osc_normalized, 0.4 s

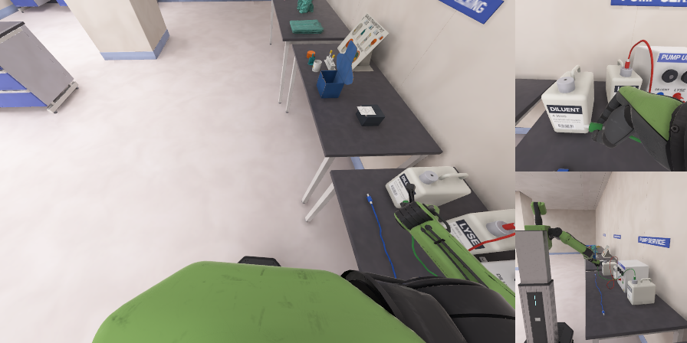R 393 -547 159, 52 -13 -84, -15 -99 6, 5, tips 17 32 124, 16 59 126, 6 45 62, -11 43 56. Base. Head 4 58. Camera 119 4 777, 53 4 -85, 7 -100 0

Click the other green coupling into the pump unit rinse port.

[-0.197, 0.055, 0.337, -0.140, 0.044, -0.332, 1.00, -0.002, -0.014, 0.007, -0.003, 0.018, 0.011, 0.000, 0.000, 0.000, 0.000, 0.000, 0.000, 0.000, 0.000, 0.000, 0.000, 0.000]
